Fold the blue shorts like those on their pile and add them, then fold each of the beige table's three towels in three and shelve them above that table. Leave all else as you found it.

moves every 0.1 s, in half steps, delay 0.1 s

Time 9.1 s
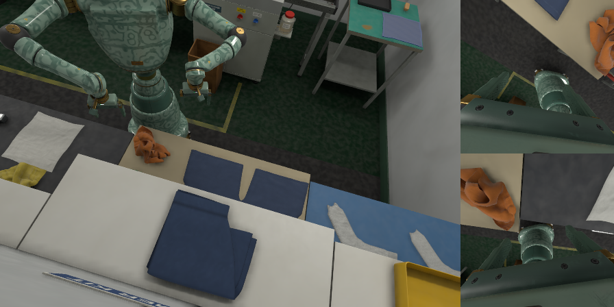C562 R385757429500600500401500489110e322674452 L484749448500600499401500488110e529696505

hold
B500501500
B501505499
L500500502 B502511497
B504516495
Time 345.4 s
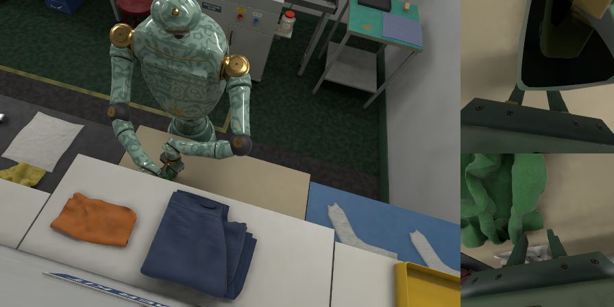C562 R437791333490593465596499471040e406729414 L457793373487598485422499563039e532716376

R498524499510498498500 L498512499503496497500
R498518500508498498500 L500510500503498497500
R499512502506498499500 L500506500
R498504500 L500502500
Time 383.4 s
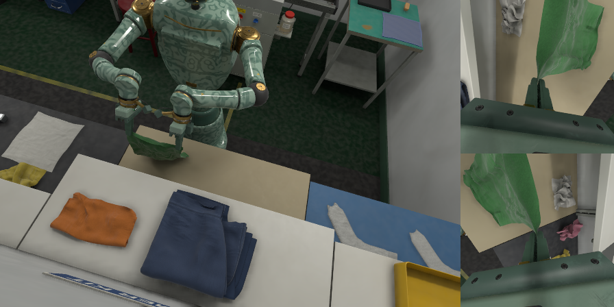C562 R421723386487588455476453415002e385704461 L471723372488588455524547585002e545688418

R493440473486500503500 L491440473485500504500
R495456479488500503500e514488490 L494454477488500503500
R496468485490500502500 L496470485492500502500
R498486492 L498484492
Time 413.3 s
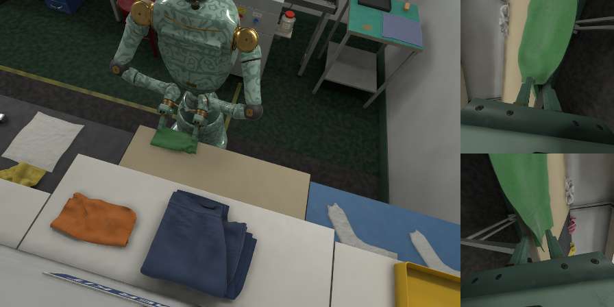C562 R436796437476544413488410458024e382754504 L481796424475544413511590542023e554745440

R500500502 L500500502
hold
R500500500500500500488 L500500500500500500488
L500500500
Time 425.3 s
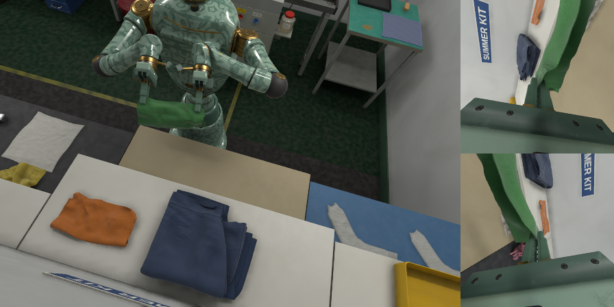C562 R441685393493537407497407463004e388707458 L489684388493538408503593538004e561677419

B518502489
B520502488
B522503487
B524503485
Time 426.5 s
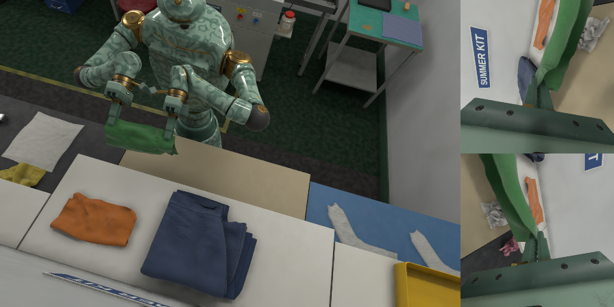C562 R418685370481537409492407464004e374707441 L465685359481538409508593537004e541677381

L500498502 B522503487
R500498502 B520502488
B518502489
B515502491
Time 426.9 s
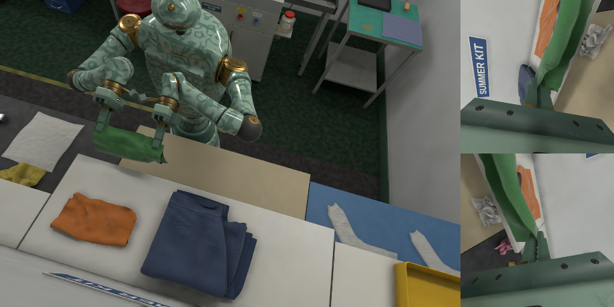C562 R410685364477537410491407464004e369707436 L457685351478538410510593537004e533676369

B513502492
B510501494
B507501496
hold
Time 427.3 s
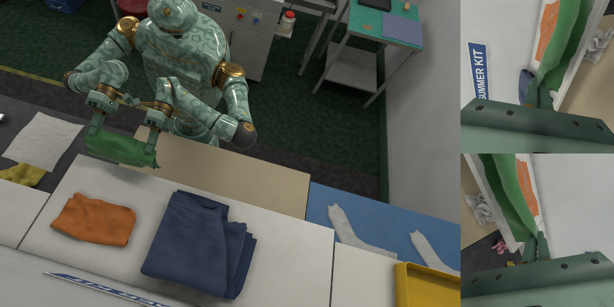C562 R406685360475537410490407464004e366707434 L452685346476538411510593536004e529676363

hold
hold
hold
hold
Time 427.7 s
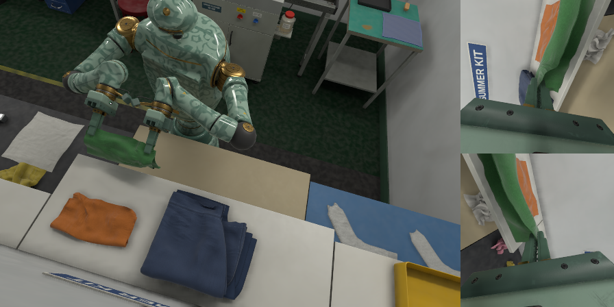C562 R406685360475537410490407465004e366707433 L452684346476538411510593536004e528676362

hold
hold
hold
hold
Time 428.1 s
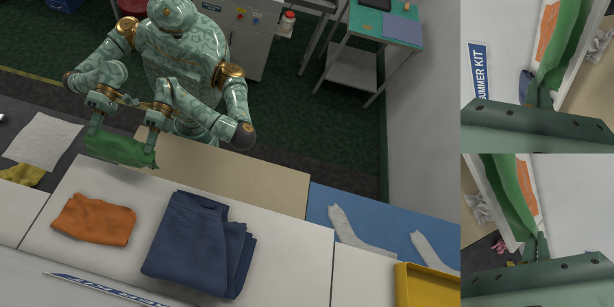C562 R406685360475537410490407465004e366707433 L452684346476538411510593536004e528676362

hold
hold
hold
hold
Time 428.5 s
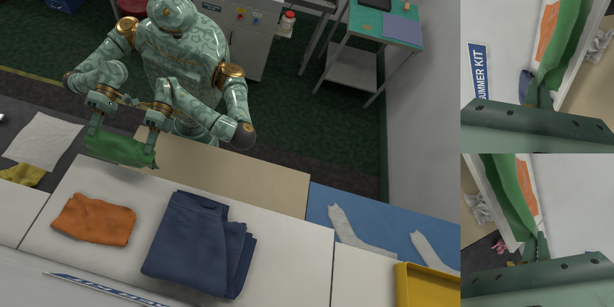C562 R406685360475537410490407465004e366707433 L452684346476538411510593536004e528676362

hold
hold
R496498491498500500500 L495498489498500500500
R490498476 L490498476
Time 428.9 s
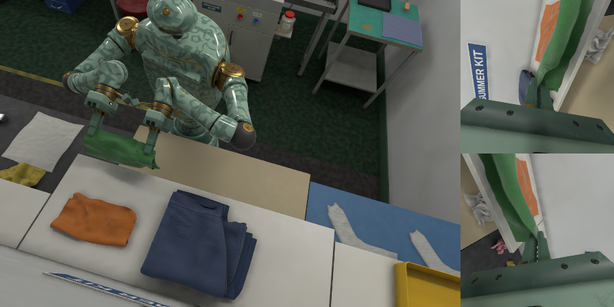C562 R405685360475537410490407465004e366707433 L452684346476538411510593536004e528676362

R482502461496500501500 L483502459496500501500
R480502454494500501500 L481502449494500501500
R478504446494500501500 L479504443493502504500
R479504441494500501500 L478506439493502504500
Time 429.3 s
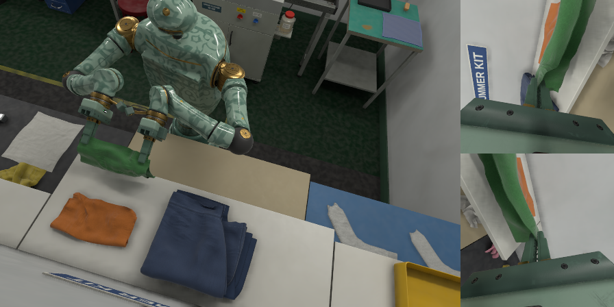C562 R401686349475534409491406468004e366707433 L447685335475534410509594533004e527685360

R480508439493500504500 L479508435492500502500
R482510438493500504500 L482510437490500502500
R484512444492500502500 L484512444490502502500
R488512454492500502500 L488512452492502502500
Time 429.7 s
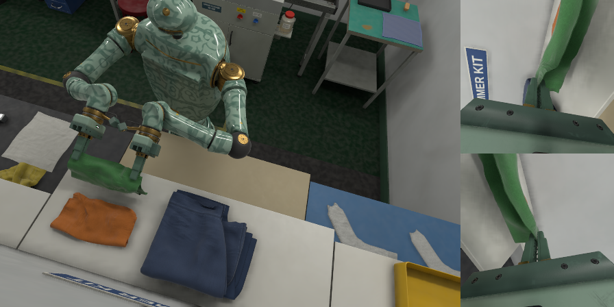C562 R397688338474530408492405471004e367707432 L444687323475530408508595529004e526689360

R491510465494500501500 L491510465494500501500
R494508477 L494510477497500503500
R497510488 L497510488
R500514498 L501514498
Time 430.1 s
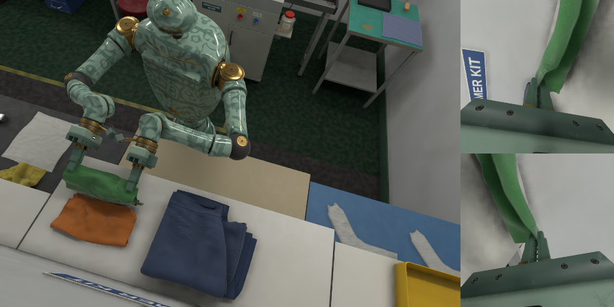C562 R395690330474527407493404474004e368707431 L442690316474527407507596526004e526692360

R500520502 L500520502502500500500
R501524504504500499500 L501524504504500499500
R502528510508500498500 L502526510508500498500
R505528519512500497500 L507528519511500495500e506500500
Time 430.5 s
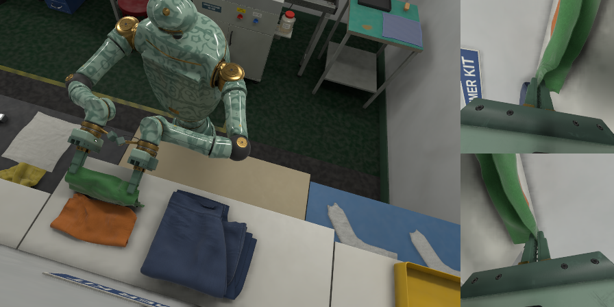C562 R395695331474529408493404472004e368709432 L442694316474529408507596528004e526694360

R506526525513500495500 L508526525511500495500
R507524527512500497500 L507524529512500497500
R507526527512500497500 L507526527514500497500
R506526525512500497500 L506524525512500497500
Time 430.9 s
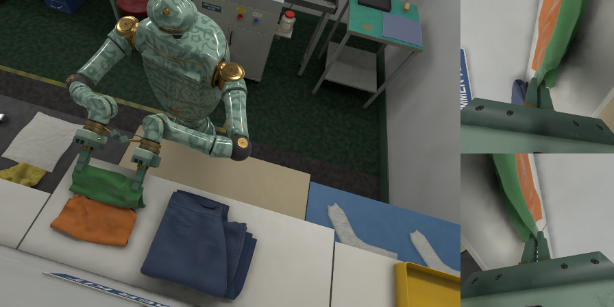C562 R397701336475537411490407464004e368711433 L443700321475537411510593536004e527695360

R506524525512500497500 L506524525512500497500
R509524527512500497500 L507524527512500497500
R509524527512500497500 L509522527512500497500
R506522525510500498500 L509520527510500498500
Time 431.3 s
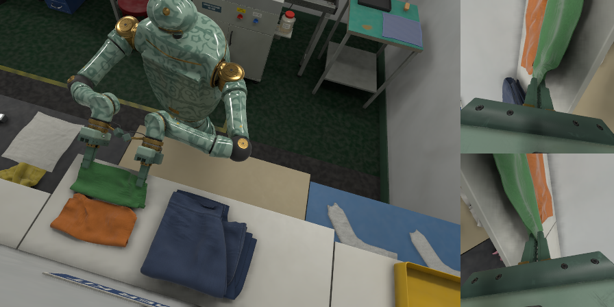C562 R398706341476545414488411457004e367714435 L445706326476545414512589544004e528696360

R506520523508500498500 L506518525508500498500
R505518521508500498500 L506516523505500497500
R504512517506500499500 L504512517505498497500
R503508512504500499500 L503508512
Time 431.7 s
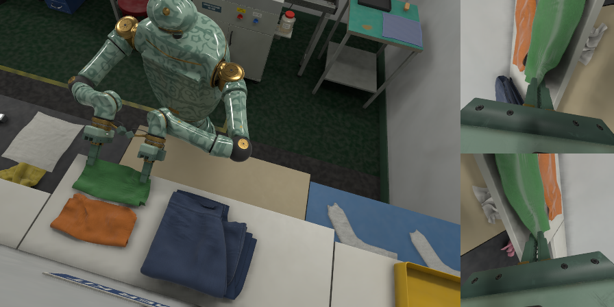C562 R400711346477550417487414451004e367716436 L446710331477550417514587548004e528697360

R501504506 L501504506502500500500
hold
hold
hold
R500494502500500500504 L500494502502500500504
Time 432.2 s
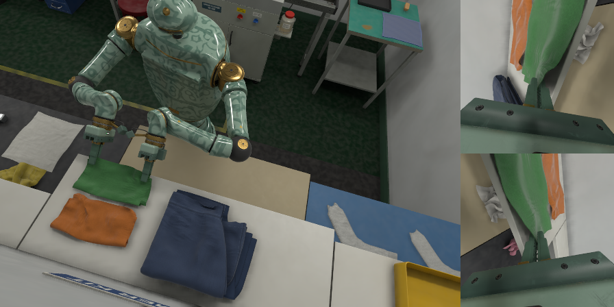C562 R400712347477551417486414450004e366717436 L446711332477551417514586549004e528697360

R503490503502500500512e497488497 L501490504502500500513
R503490505 L503488505502500500500
R502492508502500500500 L503490505502500500500
R503494512 L502494510
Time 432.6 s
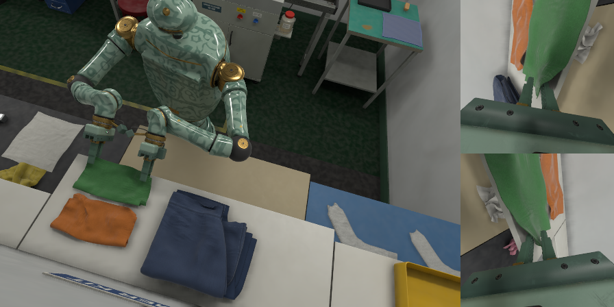C562 R400710347477552418486415450016e366715436 L447709333477552418514585550017e528696360

R503496514502500500505 L503498514500500500504
R504500517 L504500517
R505500519 L507502519
R507500519 L507500519
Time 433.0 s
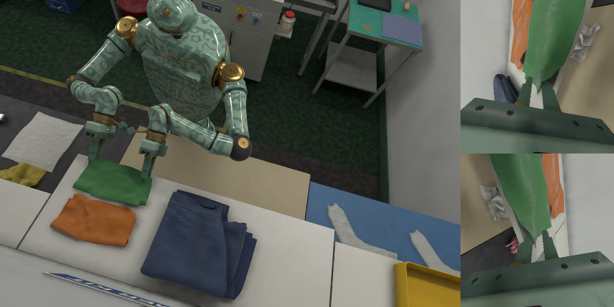C562 R401710350477553418486415449021e366715436 L447709335477553418514585551021e528695360

R504500517500502500503 L505498519502500500504
R504500517 L504498517
R504498517502500500500 L504498517
R504496517 L506498517
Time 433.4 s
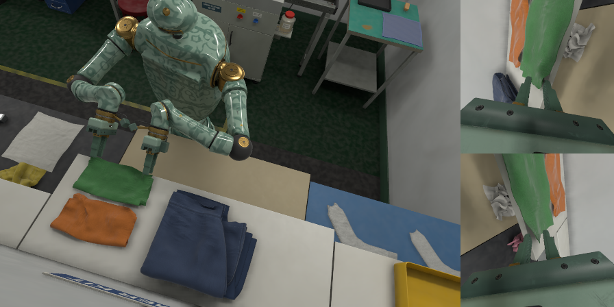C562 R402710354477553419486415449024e365716437 L448709339477553419514585551025e528694360

R506496517502500500503 L504498517502500500503
R506498515 L504496515
R503498514 L503496514
R501496512 L503498512
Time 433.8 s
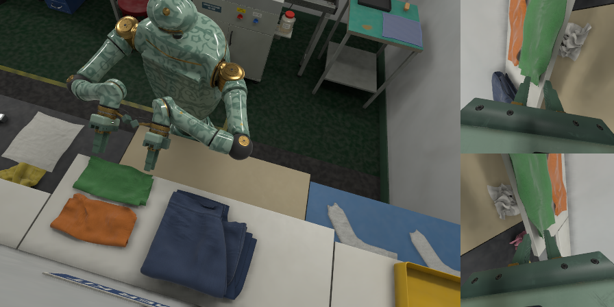C562 R403709357477554419485416448027e365716437 L449708342477554419514584552028e528692360

R503496512502500500505 L505498511502500500504
R505496521506500499500 L509496520506500499500
R507494535508500498504 L515496533510498498504
R507494544510500498500 L517496543512498497500
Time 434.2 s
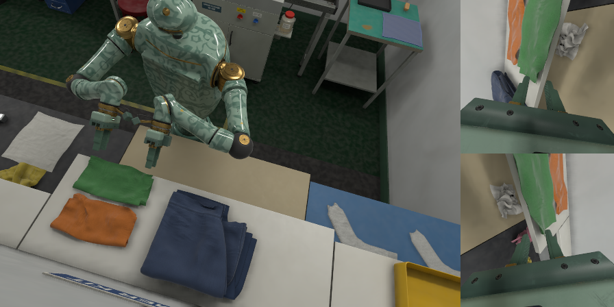C562 R404709360478556420485417446032e364716437 L451708345477556420515583554032e528690360

R507494544512500497500 L517496541512500497500
R505496526 L510496524
R502498508
hold
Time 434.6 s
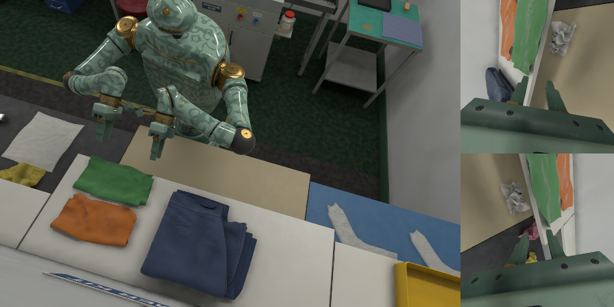C562 R405708368479561424484421441036e363713438 L453707353478561424516579559036e529683361

hold
hold
hold
L500498502
hold
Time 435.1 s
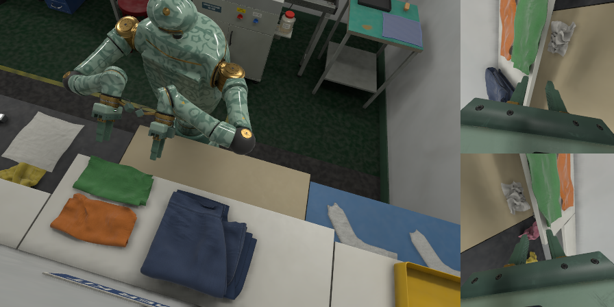C562 R405708368479561424484421441036e363713438 L453707353478562424516579559036e529683361

hold
R498510509504496501500 L504512507504496501500
R496522516509492504500 L508526515509492504500
R493532520513488509500 L509540520514486507500
R492540525516484513503 L512550522519482510503
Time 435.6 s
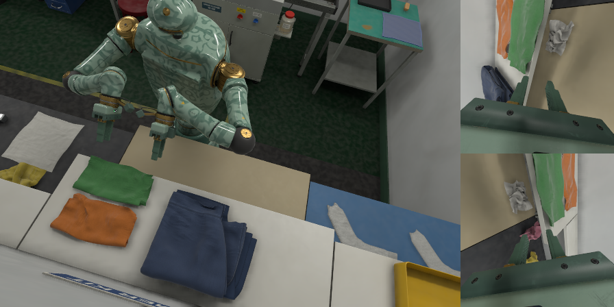C562 R404710370480564425486423438036e361713439 L454710354480564426514577562036e528683361

R489548528518482514500 L514558521521482511500
R487554528520480513500e485526529 L514564521522480513500e506532499
R487552528520480513500e487526528 L511564520524480512500e506538499
R489552528520480513500e488522526 L510562516523480511500e508538500
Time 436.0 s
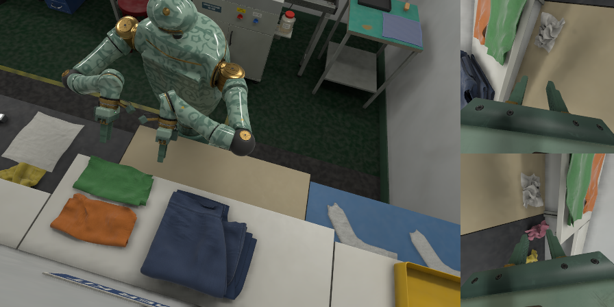C562 R402720375483571432502431428037e358717445 L457722359484573433498567574039e529686360

R489552528520480513500e489518523 L509560512523480511500
R488550526520482513500e491516523 L507560511524480512500
R489550521519480516500 L506560507520480515500
R488550519519480516500 L505558503517478516500
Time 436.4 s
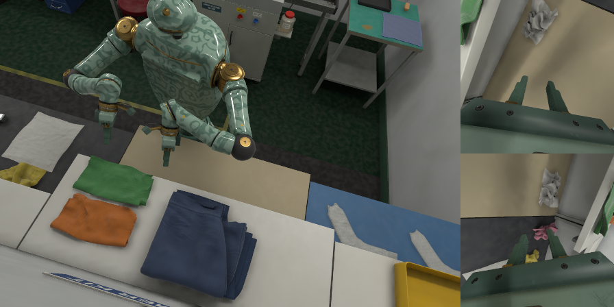C562 R399732381485579440520443420039e356722450 L458736361486582445481553583039e531695361

R488552519519480516500 L501558498515478519500
R487552520519478516500 L498556492514478521500
R487552520519478518500 L497556488512480522500
R488552518517478518500 L496554485512480522500
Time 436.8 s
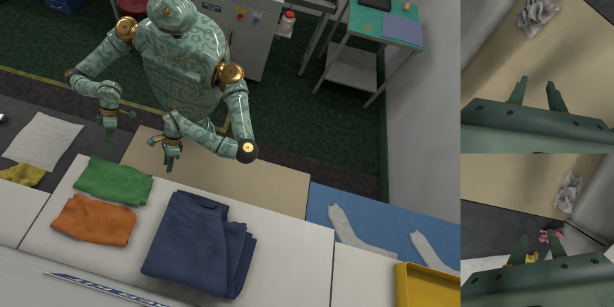C562 R397743385484584449539458418039e355726455 L459749360483586452461539584039e536705363

R487552516517478518500e504526515 L495554481512478522500
R487552516517478516500 L494552477510478522500
R487548516517478516500 L493552473510478522500
R489544515517478518500 L492550469510480522500
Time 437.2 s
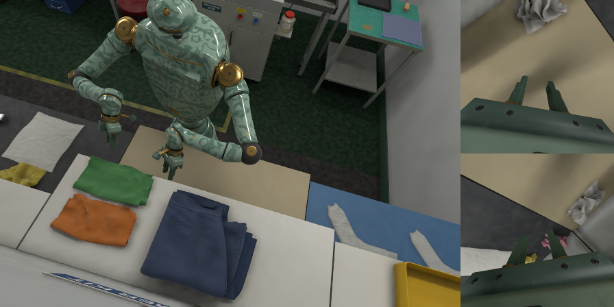C562 R394754388480588457557475422039e355730458 L458760356476587456443524578039e542715366

R491540515519478518500 L490548468512480524500
R491534513517478516500 L489548466512478522500
R491526513514480513500 L488546462507478519500
R493522512511484512500 L483544457504478515500
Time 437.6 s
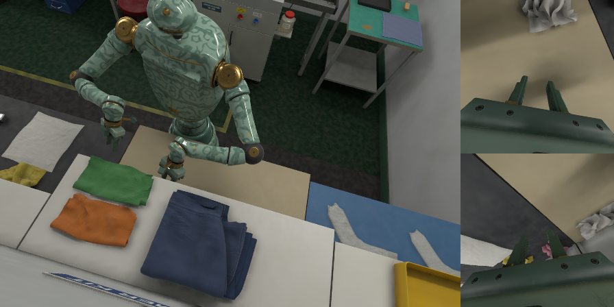C562 R392763391475590465571493430039e355732459 L456772349469586459428507569039e545721369

R496518509506488507500 L476544446501478510500
R498516507500490502500 L467544436495478505500
R495512505500490500500 L459542428495478503500
R497510505500492500500 L454534425495478503500
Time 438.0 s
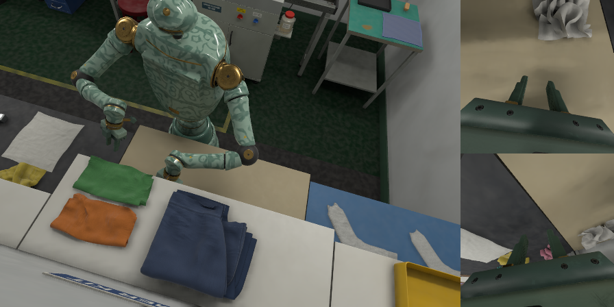C562 R391767393474591467578500438039e355733461 L451782337470584455418501557039e539727371

R499504502500494500500 L452528426499482502500
L451522430500488500500
L452512440501494498500e422492493
L454508450503496497500e426486494
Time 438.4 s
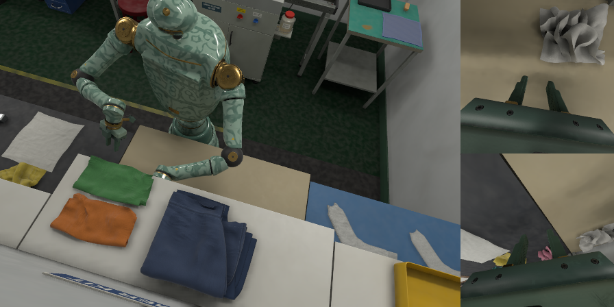C562 R390769394475591466581500442039e355734463 L441789322475583451411500545039e523731370

R500500502 L463502462
L475500473502498500500
L486496485
L495496495
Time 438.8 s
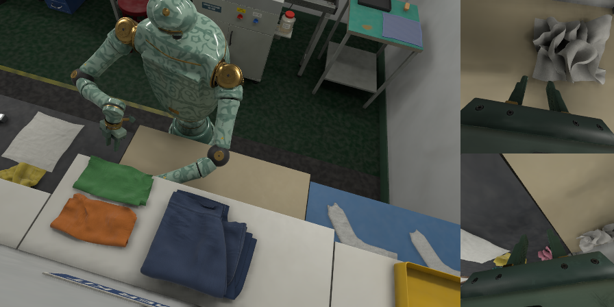C562 R390769394475591466581500442039e355734463 L434791313477585452410500543039e511729370

hold
hold
L498500499502500500500
L495500495503498497500
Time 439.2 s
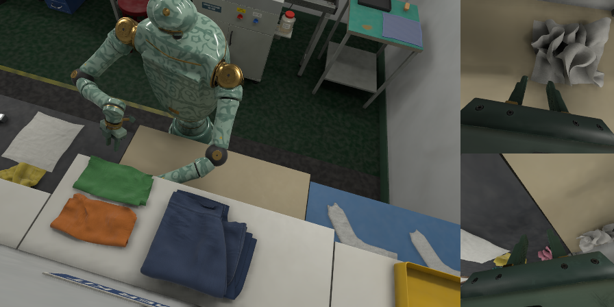C562 R390769394475591466581500442039e355734463 L433791312477585452410500543039e509729370

L493502489505498497500
L493504487507498496500
L491508488511498495500
L491508488511498495500
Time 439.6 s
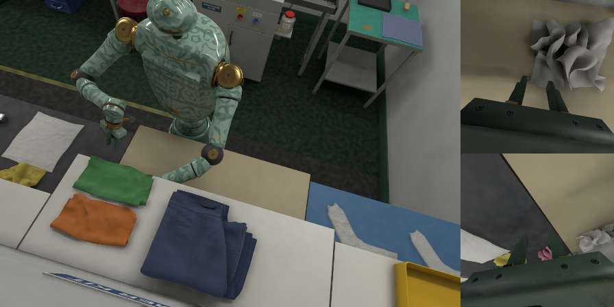C562 R390769394475591466581500442039e355734463 L432792310480587456409500542039e504728370

L493508487509498496500
L496508491509498496500
L497506495509498496500
L497504497
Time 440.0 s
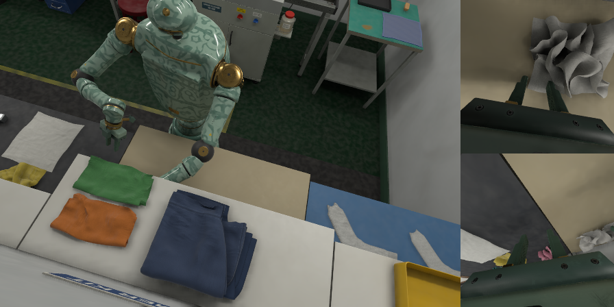C562 R390769394475591466581500442039e355734463 L430794308484591463409500541039e494725372

L498502499502498500500
hold
hold
L502500501
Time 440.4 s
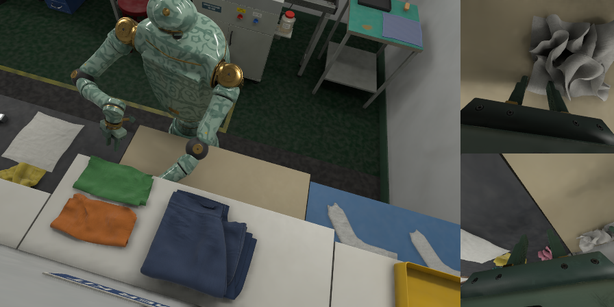C562 R390769394475591466581500442039e355734463 L430795307485593465408500540039e490724373

hold
hold
hold
L500500500
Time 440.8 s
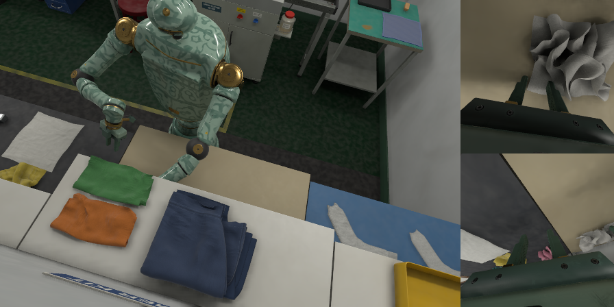C562 R390769394475591466581500442039e355734463 L430795308485593465408500540039e490724373

L500502498
L500504498
L500504498
L500504498
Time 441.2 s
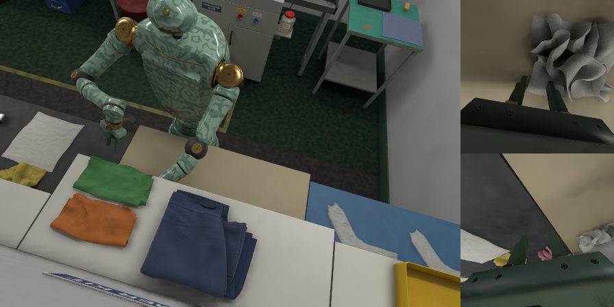C562 R390769394475591466581500442039e355734463 L430796307485593465408500540039e489724374

L498502500
L500504500
hold
hold
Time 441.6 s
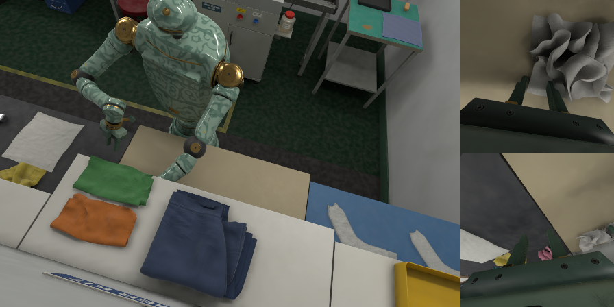C562 R390769394475591466581500442039e355734463 L430796307485593465408500540038e487724375

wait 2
L500504500500500500495
L498504500
L498504500500500498491
hold
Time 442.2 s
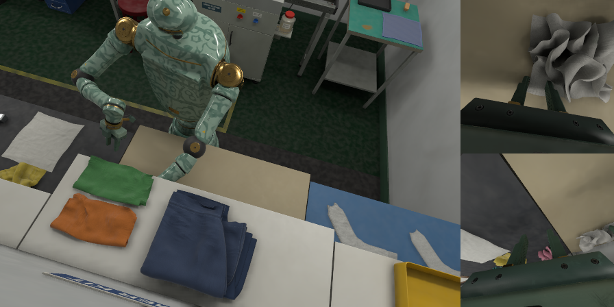C562 R390769394475591466581500442039e355734463 L429796307484593466408500540025e487724375

L500504500500500500494
hold
L500504500500498500493
L498504500
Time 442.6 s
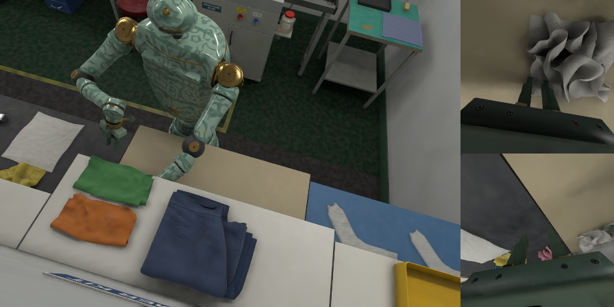C562 R390769394475591466581500442039e355734463 L428796307484593466409499540012e486724375

L500504500500500498496
L498504500
L500504500500500500495
L498506500
